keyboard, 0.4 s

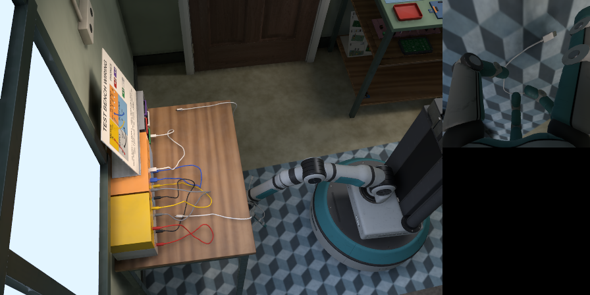R 119 2247 849, 0 100 0, 17 0 98, 37, tips 0 -33 135, 113 -37 129, 14 18 133, -14 18 133, -113 -36 129. Base. Camera 2360, 0 87 50, 100 0 0

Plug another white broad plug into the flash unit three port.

> a4 f13 s1 x12 thumb 0 8 1 middle -1 -1 0 ring 1 -1 0
